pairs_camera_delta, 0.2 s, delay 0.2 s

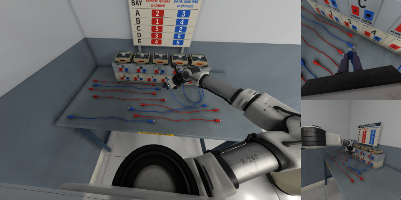R 100 -99 678, -42 12 90, 76 -49 42, 14. Base. Head 5 50. Camera 544, 0 -64 -76

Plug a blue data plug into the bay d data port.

position x=+48 y=-24 z=-2 rotation rx=-0.2 ry=+11.1 rz=+12.8 grip=-14 | base forward=+0 left=+0 turn_left=+0.0
